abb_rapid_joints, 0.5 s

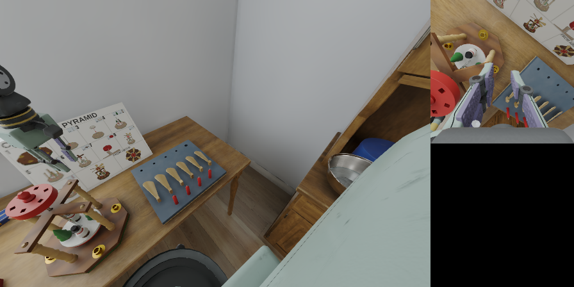R joints -65 108 76 87 72 105 108, 722 171 254, -1 0 -100, 71 -70 -1, 28. Torso joints 602. Base. Head -35 43. Camera 224 -48 597, 60 -42 -68, -57 -82 0
MoveAbsJ [-65.3,108.5,76.2,87.0,71.7,104.5,108.4], vmax, fine, tool0;
g_MoveTo 27.7;
Set_torso [601.5];
Set_base [0.0,0.0,0.0];
Set_head [-34.6,43.0];

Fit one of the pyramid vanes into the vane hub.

MoveAbsJ [-65.3,108.4,76.2,86.9,71.7,104.5,108.5], vmax, fine, tool0;
Set_base [-68.7,104.2,-16.6];
